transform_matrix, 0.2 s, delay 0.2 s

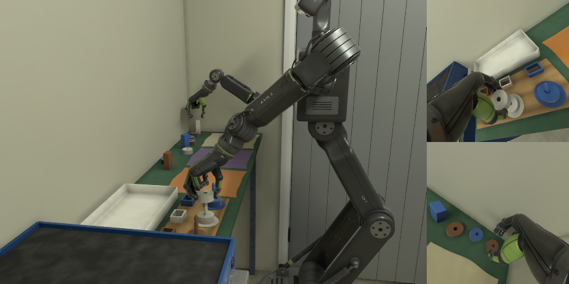R 578 -381 124, 0 0 -100, 100 0 0, 42, tips 15 18 125, 24 76 125, 7 75 125, -10 40 66, -21 39 59. L 354 499 90, 0 0 -100, -99 -17 0, 40, tips 15 -17 124, 24 -73 126, 7 -72 125, -10 -43 56, -22 -42 51. Base. Camera 135 1478 532, 18 -94 -28, -98 -18 -2
right matrix: 0.000 1.000 -0.003 0.578 1.000 0.000 -0.002 -0.381 -0.002 -0.003 -1.000 0.124; gripper: 0.042; thumb: 0.015 0.018 0.125; index: 0.024 0.076 0.125; middle: 0.007 0.075 0.125; ring: -0.010 0.040 0.066; little: -0.021 0.039 0.059
left matrix: 0.166 -0.986 0.001 0.354 -0.986 -0.166 -0.001 0.499 0.001 -0.001 -1.000 0.090; gripper: 0.040; thumb: 0.015 -0.017 0.124; index: 0.024 -0.073 0.126; middle: 0.007 -0.072 0.125; ring: -0.010 -0.043 0.056; little: -0.022 -0.042 0.051
base: 0.000 0.000 0.000

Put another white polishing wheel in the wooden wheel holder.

right index: 0.024 0.075 0.126; middle: 0.006 0.076 0.125
left matrix: 0.165 -0.986 0.001 0.354 -0.986 -0.165 -0.001 0.499 0.001 -0.001 -1.000 0.079; gripper: 0.026; thumb: 0.016 -0.031 0.122; index: 0.023 -0.067 0.124; middle: 0.006 -0.064 0.123; little: -0.021 -0.042 0.051
